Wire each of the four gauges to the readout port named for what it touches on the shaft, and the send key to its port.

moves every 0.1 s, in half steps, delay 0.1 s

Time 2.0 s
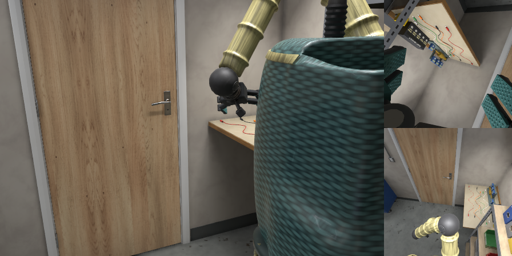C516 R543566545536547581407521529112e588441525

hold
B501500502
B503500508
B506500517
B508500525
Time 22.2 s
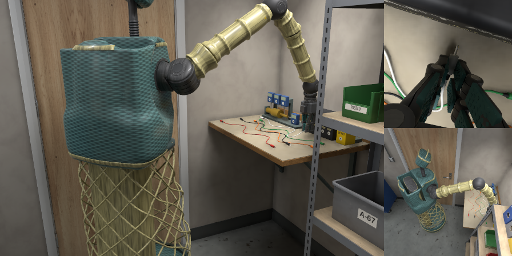C516 R654630690500600500539500408010e593478652

R513498506
R511498505
hold
hold
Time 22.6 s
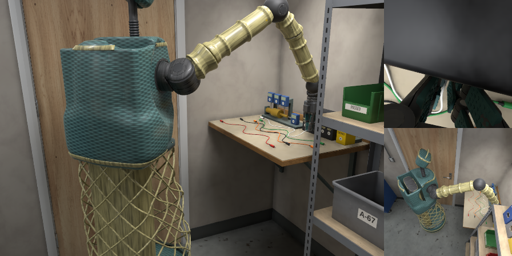C516 R659630693500600500539500408010e594480652

hold
R505498503
R511498505
R517498507501500498500
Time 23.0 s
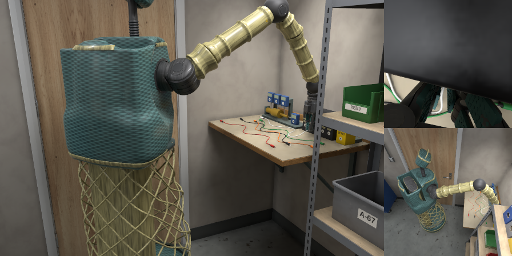C516 R660630693500600500539500408010e594480652

R519498508501500496500
R519498508
R519498508
R514498507503500495500
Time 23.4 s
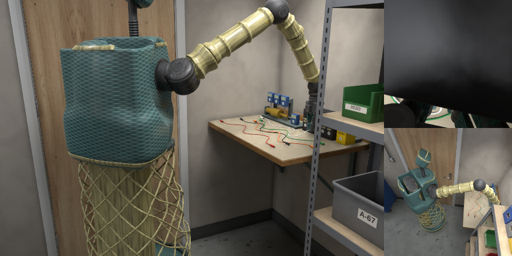C516 R662630694500600500539500408010e595482653

hold
hold
R506498502499500497500
R498498499498500499518
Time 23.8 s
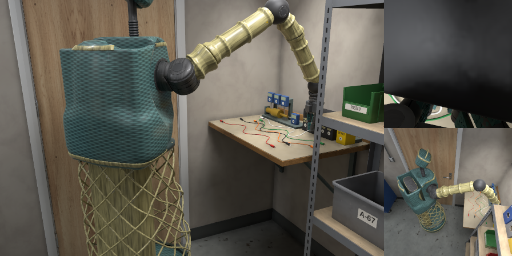C516 R662630694500600501539501408010e595482652

R497498498
hold
hold
R496496499
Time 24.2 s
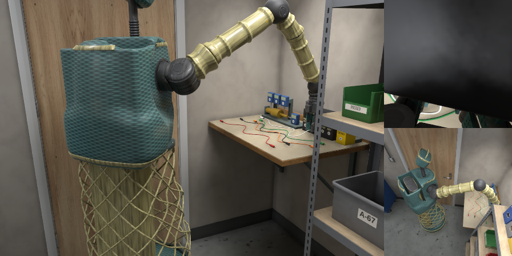C516 R662630694500600500539500408028e595481653

R491480492
R486464481500504500500e488470475
R486462470500520500500e484466477
R489472459500540500540e484472492
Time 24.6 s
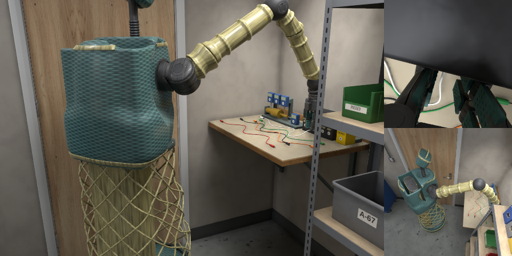C516 R660625691500600500536500407029e593478650

R496484459500552500540e482478505
R497492460499558502540
R497494460499560502530
R499494458500560500500
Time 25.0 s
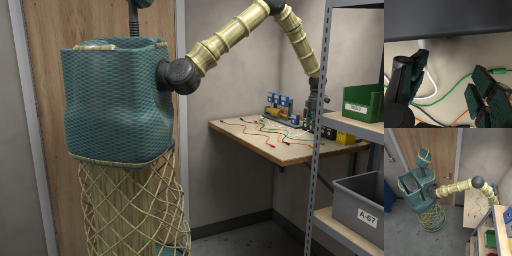C516 R659622682500600500497500400069e589472650

R499496458498560499500
R500498460498560499500
R499502461500560500500
R499504458500560500500
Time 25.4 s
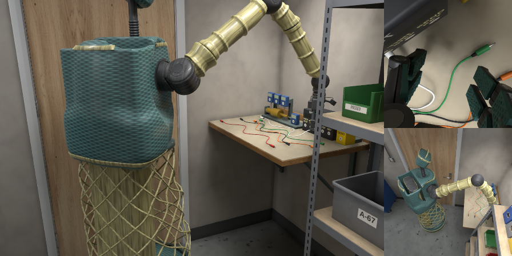C516 R659622673500600500453500412070e587471653

R499506458498560499500
R499510461498560499500
R499518466500558500500
R499526468500554500500
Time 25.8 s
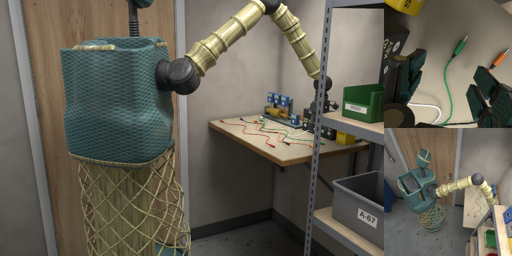C516 R659624664500600500418500442070e586471657

R499530480500534500500
R498528492
R498516499
R498504499498500499500
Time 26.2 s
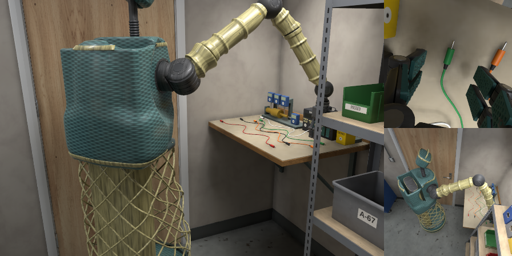C516 R659631660500600501408500460070e588476659

hold
hold
R500504500500500500460
R503510499500500500460
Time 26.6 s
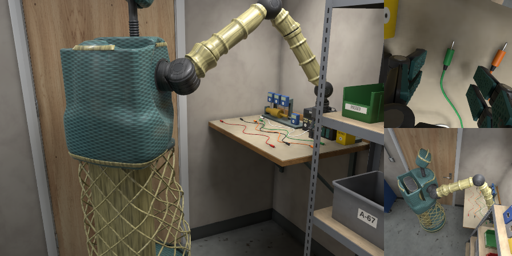C516 R659631660500600500408500460070e588476660

R506512499500500500460
R504510501500500500466
R502516501
R500522500
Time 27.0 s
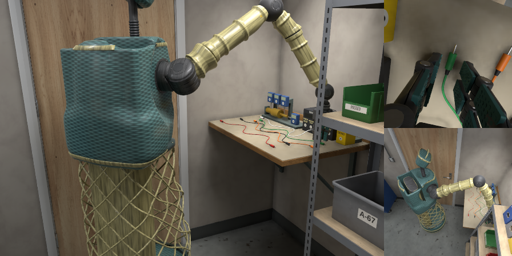C516 R660634660500600500408500460027e590478660

R498522499
R498516499
R498508499
hold
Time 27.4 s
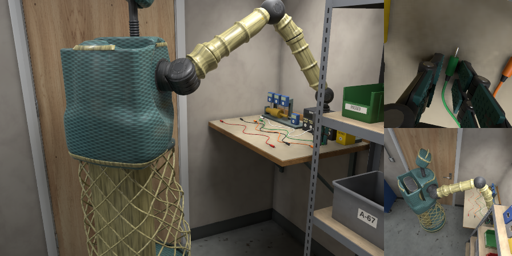C516 R661638660500600500408500460025e592481660

hold
R497504501499500502475
hold
hold
